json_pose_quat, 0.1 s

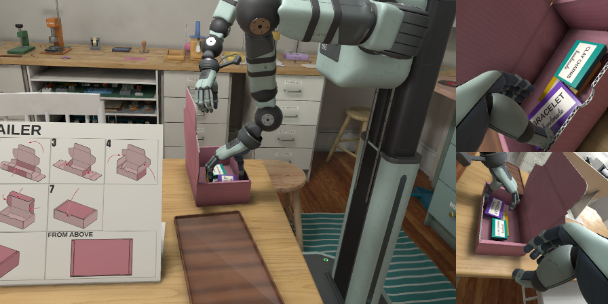R 424 -144 907, -23 13 -96, 51 86 0, 27, tips 13 20 104, 18 59 105, 3 59 105, -11 59 102. L 397 93 790, -1 0 -100, -100 7 1, 68, tips 12 1 105, 18 -80 105, 4 -80 105, -10 -80 103. Base. Camera 514 985 1271, -12 -90 -41, -99 10 6
{"right": {"position": [0.424, -0.144, 0.907], "rotation": [0.128, -0.263, -0.956, -0.033], "gripper": 0.027, "thumb": [0.013, 0.020, 0.104], "index": [0.018, 0.059, 0.105], "middle": [0.003, 0.059, 0.105], "ring": [-0.011, 0.059, 0.102]}, "left": {"position": [0.397, 0.093, 0.790], "rotation": [0.001, 0.680, -0.733, -0.004], "gripper": 0.068, "thumb": [0.012, 0.001, 0.105], "index": [0.018, -0.080, 0.105], "middle": [0.004, -0.080, 0.105], "ring": [-0.010, -0.080, 0.103]}, "base": [0.000, 0.000, 0.000]}

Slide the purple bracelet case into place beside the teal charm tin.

{"right": {"rotation": [0.128, -0.262, -0.956, -0.034], "index": [0.017, 0.060, 0.105], "ring": [-0.011, 0.060, 0.102]}, "left": {"position": [0.395, 0.103, 0.789], "rotation": [0.005, 0.674, -0.739, -0.002], "gripper": 0.069, "index": [0.018, -0.080, 0.106], "middle": [0.004, -0.080, 0.106], "ring": [-0.010, -0.081, 0.103]}}
